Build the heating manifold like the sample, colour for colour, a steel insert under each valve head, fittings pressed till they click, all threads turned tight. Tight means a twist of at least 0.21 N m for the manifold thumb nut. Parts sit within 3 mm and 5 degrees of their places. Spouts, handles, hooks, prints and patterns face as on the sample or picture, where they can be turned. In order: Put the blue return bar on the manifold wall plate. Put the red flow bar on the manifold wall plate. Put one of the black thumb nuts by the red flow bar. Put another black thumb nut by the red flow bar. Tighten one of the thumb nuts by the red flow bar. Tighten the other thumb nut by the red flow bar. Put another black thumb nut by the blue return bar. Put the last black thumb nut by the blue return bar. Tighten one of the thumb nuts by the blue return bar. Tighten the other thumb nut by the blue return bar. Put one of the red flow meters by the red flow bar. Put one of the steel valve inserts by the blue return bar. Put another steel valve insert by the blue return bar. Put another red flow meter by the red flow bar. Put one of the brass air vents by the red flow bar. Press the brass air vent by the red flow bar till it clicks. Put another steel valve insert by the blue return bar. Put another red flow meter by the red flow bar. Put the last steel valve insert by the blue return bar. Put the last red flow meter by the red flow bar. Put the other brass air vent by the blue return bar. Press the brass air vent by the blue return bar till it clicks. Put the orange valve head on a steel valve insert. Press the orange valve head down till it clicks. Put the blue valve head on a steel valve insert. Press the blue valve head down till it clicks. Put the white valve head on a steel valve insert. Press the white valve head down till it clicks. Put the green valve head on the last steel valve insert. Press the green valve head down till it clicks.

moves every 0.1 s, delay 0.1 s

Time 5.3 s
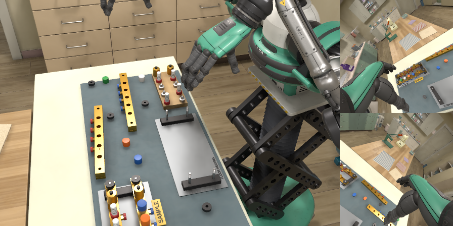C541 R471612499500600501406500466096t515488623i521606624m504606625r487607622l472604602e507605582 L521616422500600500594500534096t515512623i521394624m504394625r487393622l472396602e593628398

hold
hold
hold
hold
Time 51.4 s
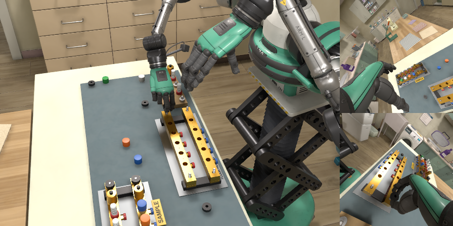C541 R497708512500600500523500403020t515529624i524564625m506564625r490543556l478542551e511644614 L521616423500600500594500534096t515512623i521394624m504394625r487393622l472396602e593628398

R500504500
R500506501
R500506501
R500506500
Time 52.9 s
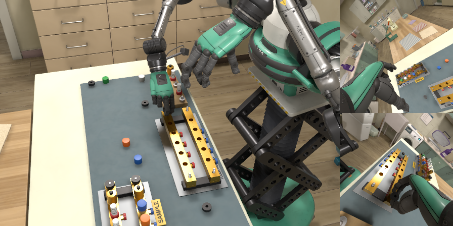C541 R497712512500600500523500403020t515529624i524564625m506564625r490543556l478542551e511645613 L521616423500600500594500534096t515512623i523395624m506394625r488445608l474434608e593628398

Lr501501486
Lr500500498l500499493
L500501500t500498501i500506501m500503500r500500497l500500497
L501507500500501500500t500492501i500511501m500508500e508501498
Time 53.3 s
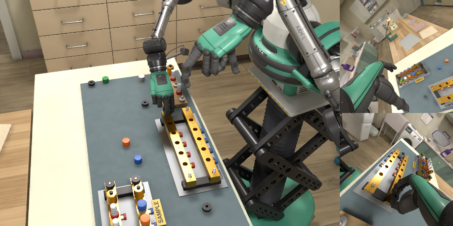C541 R497712512500600500523500403020t515529624i524564625m506564625r490543556l478542551e511645613 L521616423500600500594500534096t515512623i524395624m506394625r490460570l479461562e593628398

L502516499500503500500t500489501i500514501m500512500e518503496
L502530498500506500500t500488501i500512500m500512500e527510495
Rt503514496 L502542498500509500500t500488500i500511500m500512500e536516494
L503552498500512500500t500488500i500511500m500512500e542518496
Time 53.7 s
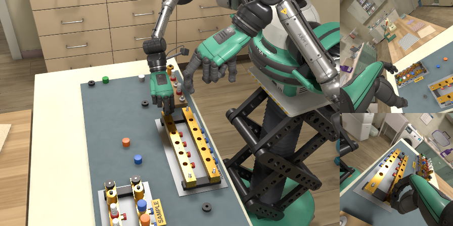C541 R497712512500600500523500403020t515529624i524564625m506564625r490543556l478542551e511645613 L522624423500600500596500529076t515500625i524411626m506407625r490460567l479461560e603632396

L503555498500513500500t500488500i500511500m500512500
L503556498500514500500t500488500i500504500m500512500
L502555498500515500500t500496500i500505500m500505500
L502556498501516500500t500497500m501504500
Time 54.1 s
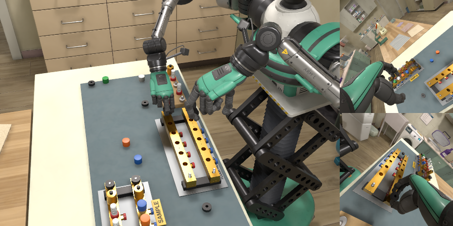C541 R497712512500600500523500403020t516529624i524564625m506564625r490543556l478542551e511645613 L523647422501600499599499511049t515485625i524421626m506422625r490460567l479461560e619636396

L502555497501516501500t500497500
L503556497500515501500t500492499i500504499m500505499r500500499l500500499
L503556497500516501500t500499500i500500499m500501500l501500500
L502556498500516500500t499500500i500499500
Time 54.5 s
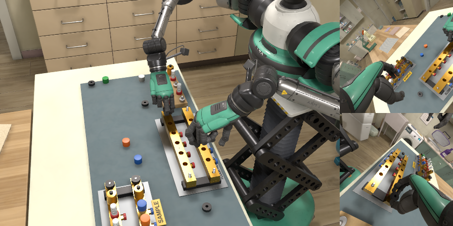C541 R497712512500600500523500403020t516529624i524564625m506564625r490543556l478542551e511645613 L524670421500600500599500488040t515480624i524426625m506426625r490460566l478461559e629635398

L502555497500515500500t500502500l500500501
L502556497500515500500
L502556497500515501500
L502556498500514501500
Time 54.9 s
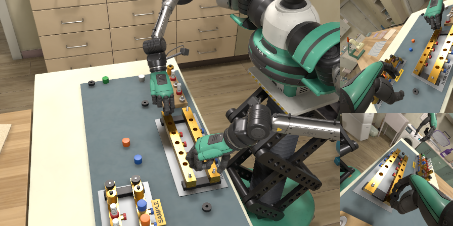C541 R497712512500600500523500403020t516529624i524564625m506564625r490543556l478542551e511645613 L525690420501600500595499470042t515482624i524424625m506425625r490460566l479461560e630636398

L502554498500513501500
L502550498500512500500
L501543498500510500500
L501532499
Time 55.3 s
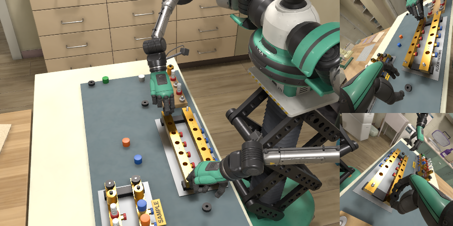C541 R497712512500600500523500403020t516529624i524564625m506564625r490543556l478542551e511645613 L526714419501600500587500451043t515482624i524424625m506425625r490460566l478461560e625643397

L501521499
L501509500
hold
L500499500
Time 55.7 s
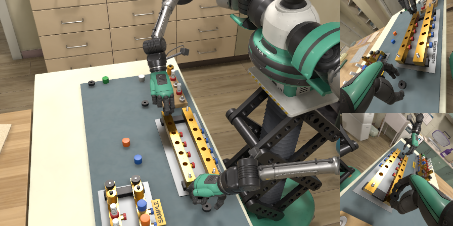C541 R497712512500600500523500403020t516529624i524564625m506564625r490543556l478542551e511645613 L526722419500600500585500448043t515482624i524424625m506425625r490460566l478461560e623644397

hold
Rt501514496m500493497
hold
hold
L500499500
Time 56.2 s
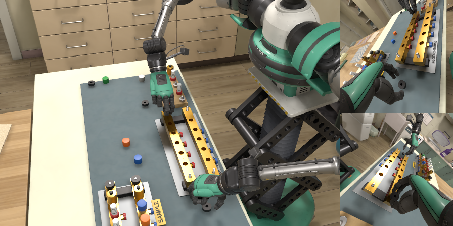C541 R497712512500600500523500403020t516529624i524564625m507564625r490543556l478542551e511645613 L526722419500600500586500448043t515482624i524424625m506425625r490460566l478461560e623644397

hold
hold
L500504501t500499500
L499510502t500495500i500503500m500503500l501500499
L500514502t500498500i500502500m500502500l501500500
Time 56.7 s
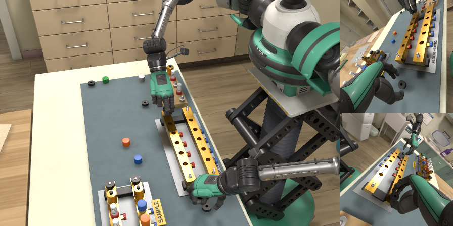C541 R497712512500600500523500403020t516529624i524564625m507564625r490543556l478542551e511645613 L526723419500600500586500448041t515481624i524425625m506425625r490460566l478461560e623645397

L500513501t500498500
L501509500t500494499i500504499m500504499r500500499l500500499
L500504500t500496500i500505500m500505500r500500501l500499500
L500501500
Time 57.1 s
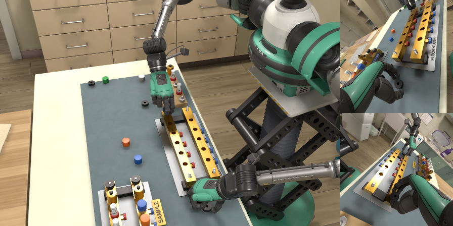C541 R497712512500600500523500403020t516529624i524564625m507564625r490543556l478542551e511645613 L526727419500600500585500448031t515475624i524429625m506430625r490460565l479461559e622647397

Lt500498501i500504501m500504501r500500501l500500501
Lt500497500i500505500m500505500
Li500506500m500505500
Lt500496500i500506500m500506500
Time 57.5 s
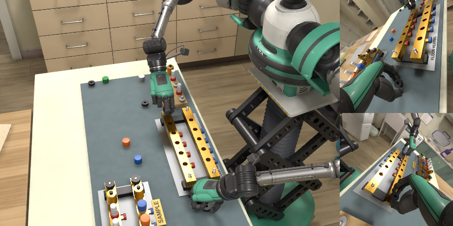C541 R497712512500600500523500403020t516529624i524564625m507564625r490543556l478542551e511645613 L526727419500600500585500448023t515473624i524434626m506435625r490460566l479461560e622647397

Lt500501500i500506500m500505500
Li500502500m500501500
L500497500t500493499i499503499m500502499r500500499l500500499
L500492500t501486497i499504498m500503498r500500497l501500497
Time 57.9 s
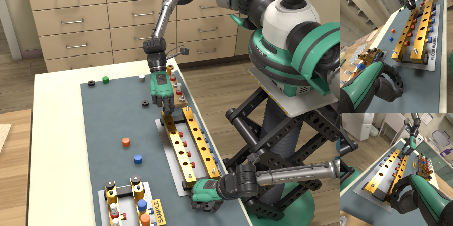C541 R497712512500600500523500403020t516529624i524564625m507564625r490543556l478542551e511645613 L526727419500600500585500448022t515475624i524437626m506438626r490460566l479461560e622647397

L498483504t501483496i499506498m499506497
L495474510t501486496r500500497
L490469519500501500500t501485496i499509497m499508497r500500497l501500497
L484467528r500500497
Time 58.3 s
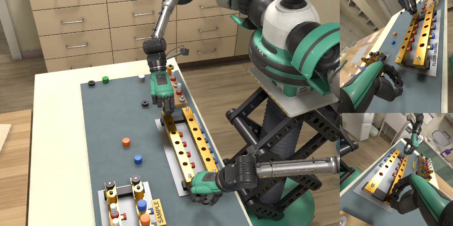C541 R497712512500600500523500403020t516529624i524564625m507564625r490543556l478542551e511645613 L523718423500600500585500448019t515472624i524437626m506438625r490460563l479461557e622645397

L481470534r500500497
L480474534r500500497l500500498e479505498
L483482529
L487490523i498508498r500499497l500500498
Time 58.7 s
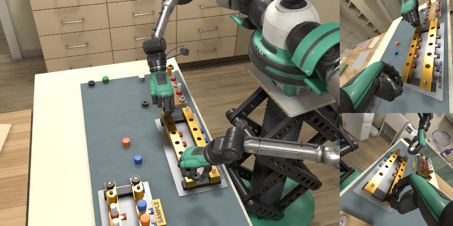C541 R497712512500600500523500403020t516529624i524564625m507564625r490543556l478542551e511645613 L516708435500600500585500448019t515472624i524437625m506439625r491461559l479461554e614647396

L492500515
L496506507
L499508502r499499499l500499499
L501505500
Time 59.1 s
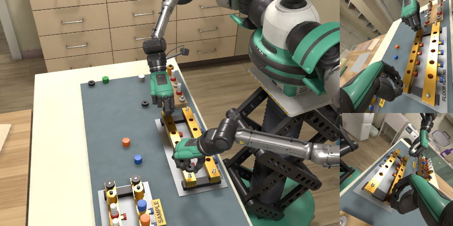C541 R497712512500600500523500403020t516529624i524564625m507564625r490543556l478542551e511645613 L513709439500600500585500448019t515472624i524437626m506439625r490460557l479461552e611649396

hold
Li499509497m500506498r500498499l500499499
hold
L500500500
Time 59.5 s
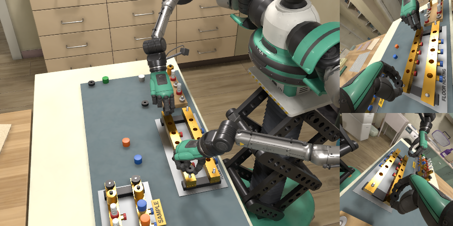C541 R497712512500600500523500403020t516529624i524564625m507564625r490543556l478542551e511645613 L514710439500600500585500448019t515472624i524437626m506438625r490458556l478459551e611649396

L500502500
L500504500
L500505500
L500506500
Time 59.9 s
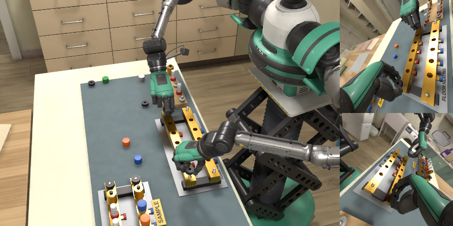C541 R497712512500600500523500403020t516529624i524564625m507564625r490543556l478542551e511645613 L513711439500600500585500448019t515472624i524437626m506438625r490457556l478459551e611650396

L500506501
L501506501
L500504500
hold
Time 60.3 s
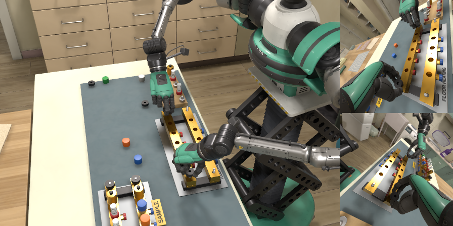C541 R497712512500600500523500403020t516529624i524564625m507564625r490543556l478542551e511645613 L514713439500600500585500448019t515472624i524437625m506438625r490457556l478459551e611650397

hold
hold
R500502500 L500501500t502484495m500507497l500499500
R500503500500503500500 L500503500500502500500
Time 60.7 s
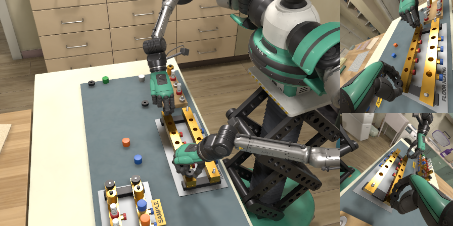C541 R497712512500600500523500403020t516529624i524564625m507564625r490543556l478542551e511645613 L514714439500600500585500448019t515472624i524437625m506439625r490457556l478459551e611651397

R500503500501516500500e503495506 L500502501500511500500
R500501501501531501500 L500500501500522500500
R501500501501539501500 L501500501500528500500
R501500501500542501500 L501500501500530500500
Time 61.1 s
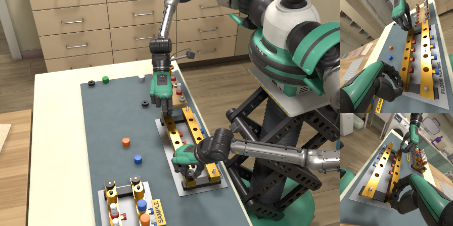C541 R497713512500600501489501401020t515529624i524564625m507564625r490543556l478542551e513644616 L514714439500600500570500428019t515472624i524437625m506439625r490457556l478458551e608652397

R500500500500543501500 L501499501500530500500
R500500500500546501500 L501499501500533500500
R500499500500550502500t503515496i498491498m499492497 L501500501500536500500
R500499499500554502500 L501500500500539500500
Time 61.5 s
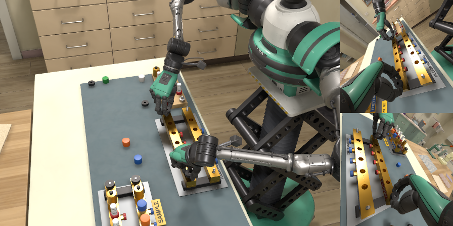C541 R497713512501600501440501420020t515529624i524564625m507564625r490543556l478542551e513646616 L514714440500600500537500407019t515472624i524437625m506439625r490457556l478458551e602655398

R500499499500557502500 L501500500500540501500e467506509
R500499499500558501500 L501500500500541501500
R501500499500558501500 L501499500500541500500
R501500500501558501500e487521444 L500500500500541500500
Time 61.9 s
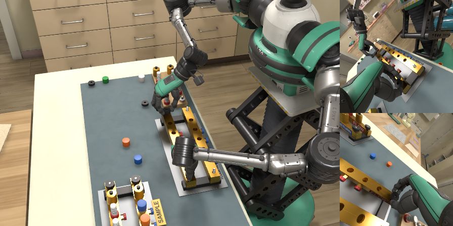C541 R497713511501600499400501495020t515529624i524563626m506563625r490543556l478542551e506657597 L514714440500600500475500403019t515472624i524437625m506439625r490457556l478458551e585659403

R501500500501558501500e487506443 L500500500499541500500
R501500499501557501500t502509498i499495499m500496499e485483445 L500500500499541500500t501491498i499505499m500503499
R500500499501557500500t500501500i500499500m500499500 L500500500499541500500t500499500i500501500m500501500
R500499499501536500500t500499500i500501500m500501500e490460464 L500500500500522500500t499501500i500499500m500499500e484489506
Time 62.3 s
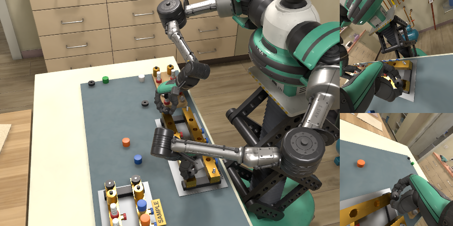C541 R497713512500600499426501568021t514529624i524564626m506564625r490543556l478542551e500654577 L514714440500600500427500432020t516472624i524436626m506439625r490457556l478458551e573659409

R500499500501493500500t500498500i500501500m500501500e494461492 L500500499500484500500t499502500i500499500m500498500
R500500500501456499500t501498500i500502500m500502500 L501500499500452500500t499502500i500498500m500497500
R501500501501440499500t501497500i500503500m500502500e501474538 L501500500500437500500t500503500i500498500m500498500
R501499501500437499500t500494500i500507500m500507500r500499502l500499501 L500499500500434500500t500506500i500493499m500491499r500502502l500501501
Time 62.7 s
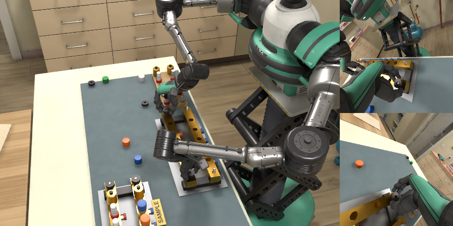C541 R497714511500600500407500536026t515526625i524566626m506567625r490543556l478542551e499641581 L514715439500600499464499407025t515475624i524434626m506435626r490457556l478458551e582657404

R501499501500436499500t500496500m500505500r500500504l501498505e511478555 L500498500500434500500t500504500m500490499r500502506l501502505
R501500501500438499500r500499504l500499504 L500499500501436500500t500502500i499495500m500493500r500500505l500501503
R501499501500441500500r500498506l501498504e519485553 L500499500501439500500m500499500r500501503l501501505
R501499501499444500500r500498505l501498503 L500499500501442501500r500500502l501501504
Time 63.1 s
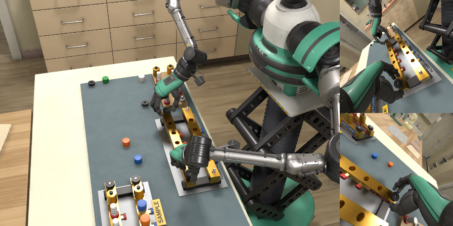C541 R497714512500600501412501453035t514522625i524572626m506572625r490542561l478540555e505634602 L514715439501600499548498412036t515479624i524428626m506427625r490459561l478460555e602654398

R500499501499450499500r500500503l501499503e517485531 L500498501501448501500r500500503
R499499501500454499500r500500502 L500498501501453501500r500499503l500501502
R499499500500458499500r500500502l500500501 L500499501501458500500r500500502l500500502
R499499500499465499500l500500501 L500499501500465501500r500500502l500500501e505495500
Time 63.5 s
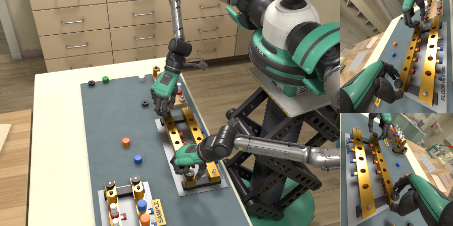C541 R498713512500600501459501409035t514522625i524572626m506572625r490541565l479539558e509627610 L514714440501600500592499461036t515479624i523428626m506428625r490459564l479461559e611650396

R499499500499472499500l500500501 L500499500500471501500r500501501
R498499500500476499500e498486491 L499499500500474501500r500501501
R499500499500476500500e498506500 L500501500500475500500
R500500499500475499500e499526508 L499499500500475500500
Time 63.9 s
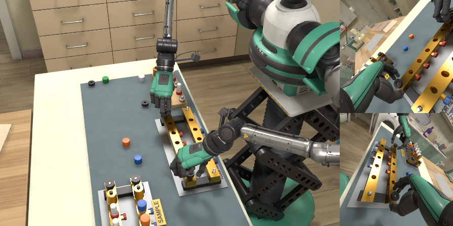C541 R497713512500600501494501400035t514522625i524572626m506572625r490541566l479539559e509622607 L514714440500600500600500498036t515479624i523428626m506428625r490460566l479461559e611650397

R500500500500468499500e498540509 L499499500500469499500
R500499501499461499500e496544501 L499499501500461500500
R500500501499455499500 L500501501500455500500
R499500501499448499500 L500500500500448499500
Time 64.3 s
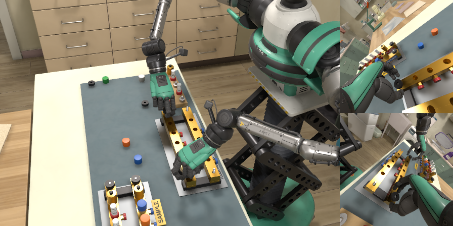C541 R497713512500600500535500406035t514522625i524572626m506572625r490541566l479539559e508634609 L514714440500600500592500539036t515479624i523428626m506428625r490460566l479461559e606654397

R499499499499443499500t501503500i499495500m500497500 L500500500500443499500t500498500i500504499m500502500e450528517
R499499499499450499500t501506500i499493500m500495500 L500500500499449499500t500495500i500506499m500504500
R499499499500460500500i500493500m500495500 L500500500499459499500i500505500
R500500500500466501500t500505500i500493499m500495500 L501500500500466499500t500496500i500504500m501504500
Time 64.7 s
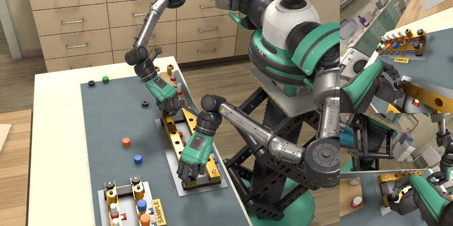C541 R496713512501600499587499451027t515525625i523567626m506568625r490541566l479539559e502641596 L513714439499600500545500590029t515476624i523432625m506430625r490460566l479461559e590664403

R501500500500470501500t500505500i500493499m500495500e494499472 L501500501500470499500t500496500i500504500m501504500e472497511
R500500500501481500500t499500500i500498500m500495500 L501500501500481499500t500496500i500505500m500504500e479487504
Rm500497500 Lt500496500i500499500m500504500
Rt500507498i499496499m500498499 L500500500500499499500t500498500i500501500m500501500
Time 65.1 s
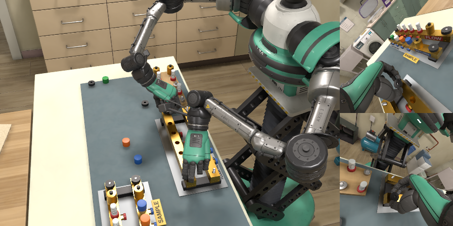C541 R496713512500600500599500484022t516527625i524564626m506564626r490541566l479539559e500641586 L514714440500600500511500599022t515473625i524435625m506435625r490460566l479461559e579664407

Rt500514496i499492497m500495497r500500497l500501498 L500500500t501492498i499503499m500503499r500500498l500500499
Rt501516496i499491497m500494497l501500497 Lt501486496i499507498m499505497r500500497l501500497
R500500500500513500500t500512497i499493498m500495498r500500497l501501497 L500500500500513500500t501491497i500504499m500504498
R500500500500536501500r500500497l501501498 L500500500500537500500t501490497i500504499r500500497
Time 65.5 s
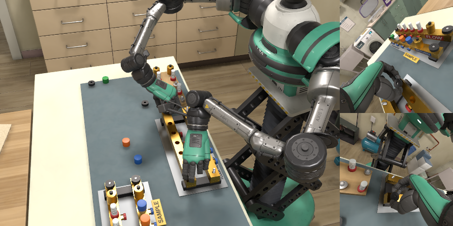C541 R496713512500600500598500479019t516529624i524562625m506564625r490541563l479539557e500642587 L513714440500600500517500599020t515471624i524436625m506435624r490460563l479461557e580664407

R500500501500555501500r500500497l501501498e513495547 L500500500500556501500m500504499r500500497l501500497
R500500501500563501500m500494498l500500498 L500499500501563501500t501488497i499504499
R500500500500560501500t502513496i499493497m500493497r500500497l500500498e518487543 L500499500500560501500t501487496i499505498m500505498r500500497
R499500500500552501500t503514496i498492497m500491497l500500498 L500500499500553501500t501486496i499506498r500500497l500500498
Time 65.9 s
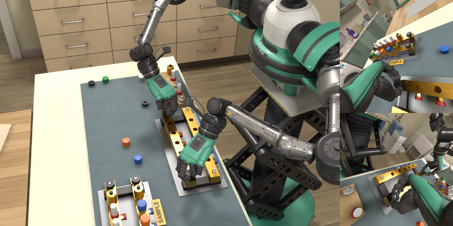C541 R497713512500600501554501416019t514529624i524562625m506565625r490541560l479540554e506639605 L514714440501600500582499557020t516471624i524436625m506436625r491460560l480461554e599655398

R499500500500546501500t504515496r500501497l500501498e512478522 L500499500500547501500t500485496i499507498m500506498l500500498
R499500500500542501500l500501498 L499499500501542501500r499499498l500499498
R499500501499538501500i499491498e507489511 L499499500501538501500e516484498
R500500501499535501500t502515496m499492497r499501499l500501499e508507513 L499499500501536500500
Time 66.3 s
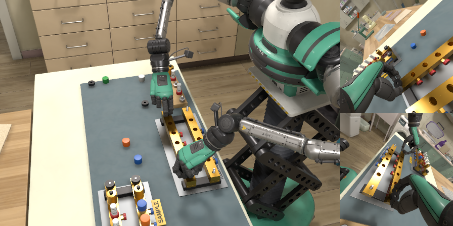C541 R497713512500600501498501400019t516529624i524563625m507564625r490541557l478541552e510632612 L514714440501600500600499501019t516471624i524436625m506436624r490460558l479460552e610648396

R499500501500535500500 L499499500500535500500r500499499l500499499
R499500501500537500500 L499500500500537501500
R499500500501540501500 L499500500501539501500
R499500500500542501500 L499499500501541501500t499485496r500498499l500499499
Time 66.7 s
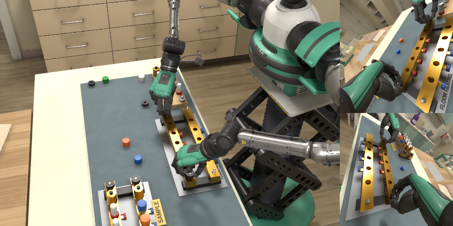C541 R497713512501600500450500413019t516529624i525563626m506564625r490542557l478542551e511637614 L514715439500600499588499452019t516471624i524436625m506436625r490459557l479459551e610646396

R499500500500545501500 L499499500501545500500
R499500500500549501500 L499499500501550500500
R500500499500554501500e479514457 L499499501501555500500
R500500500500558501500 L499500501501560501500e453510509
